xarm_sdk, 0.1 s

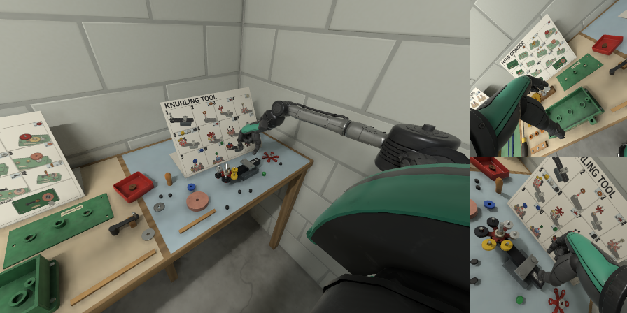R 528 -470 953, -1 1 -100, 95 32 0, 28, tips 15 17 124, 15 77 126, 6 44 74, -10 40 66, -21 39 60. L 439 264 1102, 0 0 -100, -100 0 0, 96, tips 15 12 123, 21 -106 124, 4 -106 125, -13 -107 122, -28 -104 102. Base. Head -38 34. Camera 102 -54 1367, 61 -51 -61, -61 -79 4
right.set_servo_cartesian([527.8, -470.4, 952.8, -179.8, -0.6, 108.6])
right.set_gripper_position(248)
right.move_thumb(15.1, 17.3, 124.3)
right.move_index(15.2, 76.7, 125.7)
right.move_middle(6.4, 44.0, 73.9)
right.move_ring(-10.1, 39.9, 65.9)
right.move_little(-21.1, 38.7, 60.0)
left.set_servo_cartesian([439.1, 263.8, 1102.0, 179.9, 0.0, -90.0])
left.set_gripper_position(850)
left.move_thumb(15.1, 12.0, 123.1)
left.move_index(21.1, -105.7, 124.2)
left.move_middle(4.0, -106.2, 125.3)
left.move_ring(-12.5, -106.9, 121.5)
left.move_little(-28.1, -104.4, 102.2)
base.move(0.0, 0.0, 0.0)
head.move(-37.7, 34.3)

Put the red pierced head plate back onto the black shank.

right.set_servo_cartesian([527.5, -499.1, 952.4, -180.1, -0.2, 99.1])
right.set_gripper_position(250)
right.move_thumb(15.2, 17.1, 124.3)
right.move_index(15.2, 76.8, 125.7)
right.move_middle(6.4, 44.0, 74.0)
right.move_ring(-10.2, 39.8, 66.0)
right.move_little(-20.7, 38.7, 59.9)
left.set_servo_cartesian([439.1, 263.7, 1102.1, 180.0, 0.0, -90.0])
head.move(-37.5, 34.2)
